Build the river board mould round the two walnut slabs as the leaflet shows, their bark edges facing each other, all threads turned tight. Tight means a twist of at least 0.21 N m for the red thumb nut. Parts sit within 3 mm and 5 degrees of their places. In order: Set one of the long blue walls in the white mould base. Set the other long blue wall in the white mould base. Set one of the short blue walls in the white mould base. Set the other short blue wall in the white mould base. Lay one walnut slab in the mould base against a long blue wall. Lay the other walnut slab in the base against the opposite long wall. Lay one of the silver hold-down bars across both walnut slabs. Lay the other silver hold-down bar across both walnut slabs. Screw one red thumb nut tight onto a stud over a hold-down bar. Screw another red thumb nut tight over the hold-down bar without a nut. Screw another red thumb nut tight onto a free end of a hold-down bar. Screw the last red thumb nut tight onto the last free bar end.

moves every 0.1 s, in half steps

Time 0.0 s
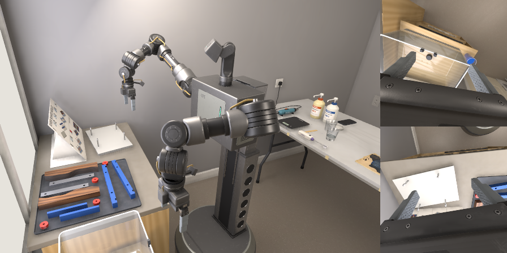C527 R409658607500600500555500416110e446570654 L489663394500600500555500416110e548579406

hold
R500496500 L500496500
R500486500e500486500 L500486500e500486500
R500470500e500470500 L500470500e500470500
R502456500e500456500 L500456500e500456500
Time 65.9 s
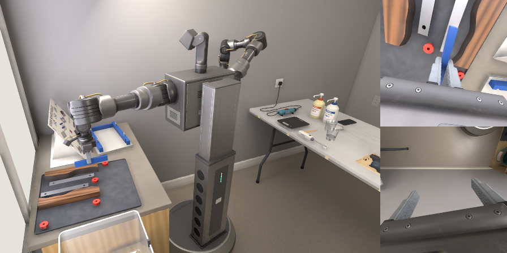C527 R564651717500600500422500438110e613564685 L374697517500600500452500588011e402604466

L514494642500494500500e407546583
L513496634500494500500
L511498598
L505496559
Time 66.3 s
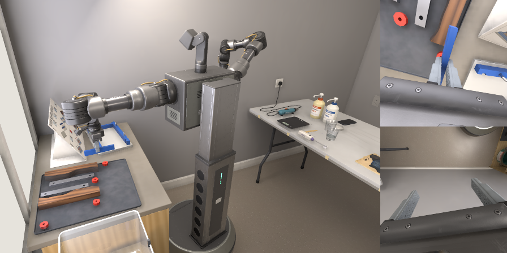C527 R563651718500600500422500438110e613564685 L377696540500600499450500586011e386612482

L503498533
L505498526502498499500
L503500529
L504500531
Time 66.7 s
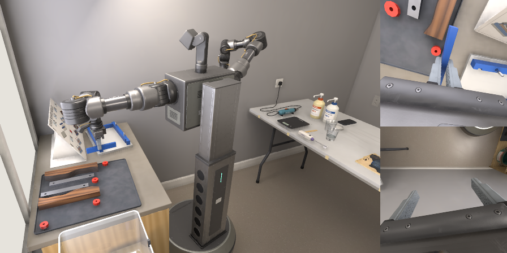C527 R564651717500600500422500438110e613564685 L377696545500600500449500586011e382613487

L504500531
Re498500501 L503498529e482498529
L503498529500498500500e480494530
L505496552e469492554
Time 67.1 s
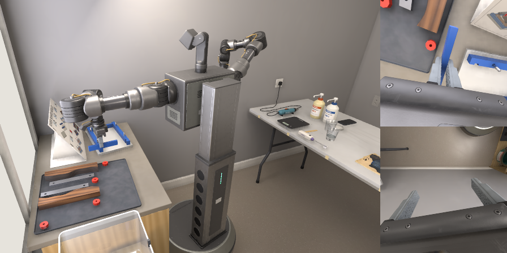C527 R564651717500600500422500438110e613564685 L378695551500600500448500585011e378614492

Re500500500 L509498594500496500500e449484602
Re500502500 L513500625500496500500e442472635
L513498634500496500500e451460646
L512498612500496500500e468460624
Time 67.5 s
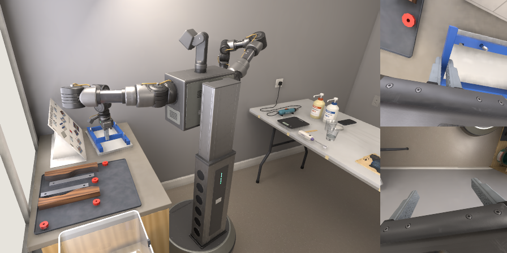C527 R563651718500600500422500438110e613564685 L380695574500600500446500584011e369609515

L511500584500496500500e481472599
L507516553
L502538532
L501554517
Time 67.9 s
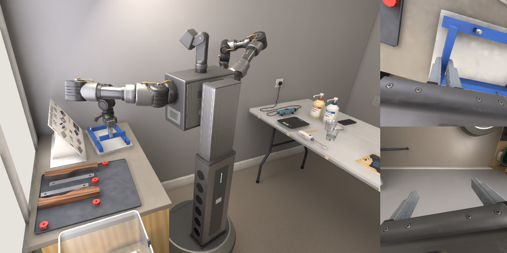C527 R564651717500600500422500438110e613564685 L381700584500600499445501583011e366607531

L499556509
L501542502
L501520497
hold
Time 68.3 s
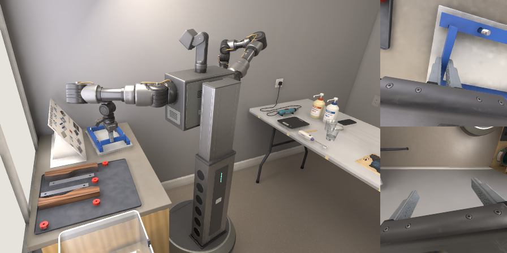C527 R563651717500600500422500438110e613564685 L381707585500600500445500583011e365612533

hold
hold
L501500502
L501502502
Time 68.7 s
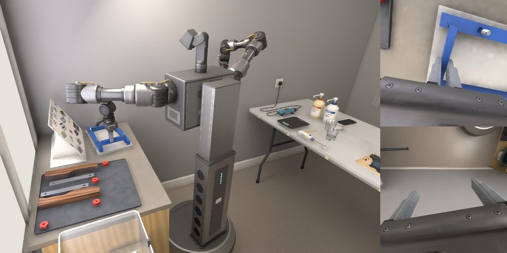C527 R563651717500600500422500438110e613564685 L381707585500600500445500583011e365612533

L503504503
L503508501
L501510502
L500512500
